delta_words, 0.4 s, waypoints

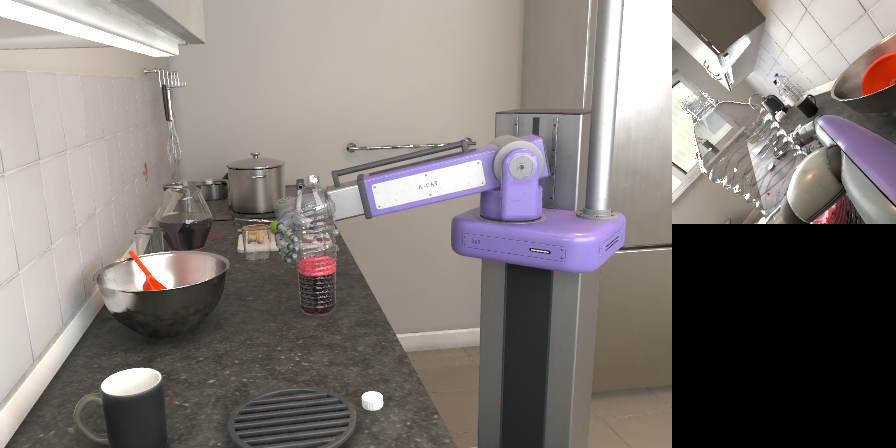R -56 314 1222, 71 10 -69, -70 0 -72, 93, tips 15 -10 122, 22 103 119, 4 105 123, -13 106 119, -28 101 98. Camera 476, -1 23 97, 100 3 0

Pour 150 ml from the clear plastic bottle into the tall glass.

R right 10 down 2 near 10t500502500i500500500m500499500r500498500l500499500
